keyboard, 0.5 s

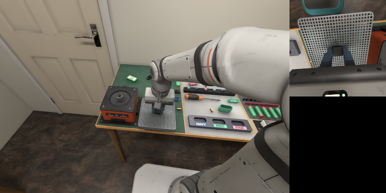R 58 477 345, 0 100 0, -99 0 10, 25. Base. Head 8 48. Camera 579, 0 74 67, 100 0 0

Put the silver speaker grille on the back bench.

> d1 f60 s1 x24
